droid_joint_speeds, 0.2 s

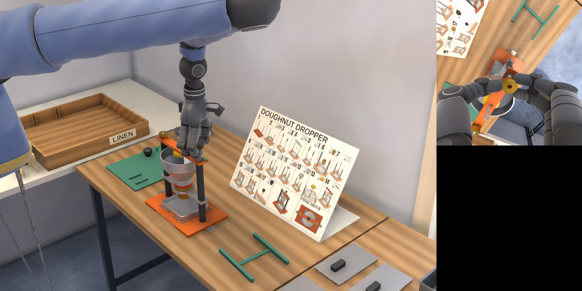R joints 108 49 -125 125 -66 -2 -42, 600 -279 261, -1 0 -100, -91 -41 0, 17, tips 0 -22 158, 15 18 160, -15 17 160. Torso joints 888. Base. Camera -269 -1366 1036, 58 66 -48, 74 -67 -3

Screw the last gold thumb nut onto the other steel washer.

[-0.04, 0.01, -0.01, -0.03, 0.02, -0.04, -0.04, 0.98, 0.000, 0.000, 0.000, 0.000, 0.000, 0.000, 0.000, 0.000, 0.000, 0.000, 0.000, 0.000, 0.00]
